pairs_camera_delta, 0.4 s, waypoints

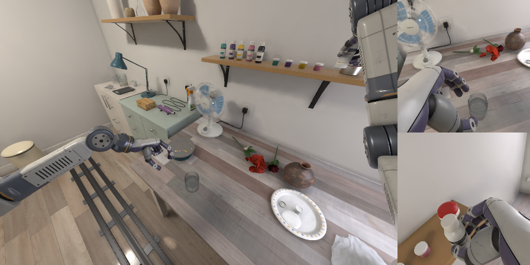R 531 -277 466, 19 6 98, 97 16 -19, 25, tips 16 24 124, 23 65 126, 4 65 125, -13 59 122, -27 60 109. L -136 114 520, 47 81 34, -59 58 -57, 44, tips 15 -17 124, 24 -77 125, 7 -76 125, -10 -40 66, -21 -39 59. Base. Head 4 38. Camera 660, 0 -79 -62

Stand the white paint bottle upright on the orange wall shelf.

R: position x=+1 y=-6 z=+5 rotation rx=+0.0 ry=+0.7 rz=+0.5 grip=-15 thumb thumb_x=+4 thumb_y=+31 thumb_z=-11 index index_x=-3 index_y=-22 index_z=-9 middle middle_x=+0 middle_y=-8 middle_z=-3 ring ring_x=+0 ring_y=+0 ring_z=+0 | L: position x=+0 y=+0 z=+0 grip=-1 thumb thumb_x=+0 thumb_y=+0 thumb_z=+0 middle middle_x=+0 middle_y=+0 middle_z=+0 ring ring_x=+0 ring_y=+0 ring_z=+0 little little_x=-1 little_y=+0 little_z=-1 | base forward=+0 left=+0 turn_left=+0.0
